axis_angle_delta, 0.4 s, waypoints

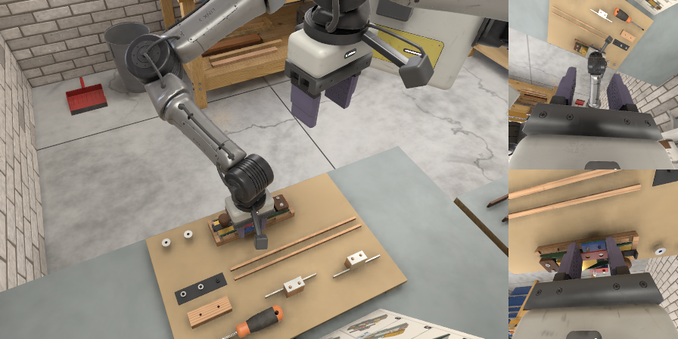R 431 -121 86, 0 0 -100, 82 -57 0, 41. L 439 -1 502, 0 0 -100, 93 -36 0, 52. Base. Camera 807 115 808, -56 -33 -76, -52 86 0

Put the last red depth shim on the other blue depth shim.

right position: 0.0 0.1 -0.3; rotation: -0.15 0.14 0.98 0.2; gripper: 3.7
base: 0.0 0.0 0.0
